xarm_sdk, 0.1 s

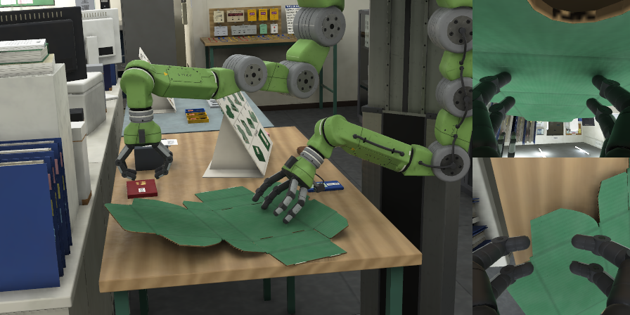R 613 -375 114, 0 0 -100, -71 71 0, 45, tips 18 -31 131, 18 31 131, -18 30 131, -18 -30 131. L 425 -120 28, 64 -32 -70, 44 90 -1, 101, tips 17 59 146, 18 -58 146, -18 -58 147, -18 58 147. Base. Camera 1746 871 605, -74 -62 -26, -63 77 -4
right.set_servo_cartesian([612.9, -374.9, 113.7, 180.0, 0.0, -134.9])
right.set_gripper_position(305)
right.move_thumb(18.4, -30.7, 130.5)
right.move_index(18.4, 30.6, 130.7)
right.move_middle(-18.4, 30.3, 130.9)
right.move_ring(-18.4, -30.3, 130.8)
left.set_servo_cartesian([424.8, -119.7, 28.3, -178.9, 45.9, 154.6])
left.set_gripper_position(682)
left.move_thumb(17.5, 58.9, 146.1)
left.move_index(18.4, -58.3, 146.4)
left.move_middle(-18.4, -57.9, 146.8)
left.move_ring(-18.4, 57.8, 147.0)
base.move(0.0, 0.0, 0.0)

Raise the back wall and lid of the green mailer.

right.set_servo_cartesian([615.1, -375.4, 112.0, 179.9, -0.1, -134.9])
right.move_index(18.4, 30.1, 130.9)
right.move_middle(-18.4, 30.8, 131.1)
right.move_ring(-18.4, -30.1, 130.9)
left.set_servo_cartesian([424.9, -117.8, 14.5, -180.0, 44.8, 153.3])
left.set_gripper_position(676)
left.move_thumb(18.4, 58.3, 147.2)
left.move_index(18.4, -57.7, 146.1)
left.move_middle(-18.4, -58.2, 146.8)
left.move_ring(-18.4, 57.4, 146.9)
base.move(-0.1, 0.0, 0.0)
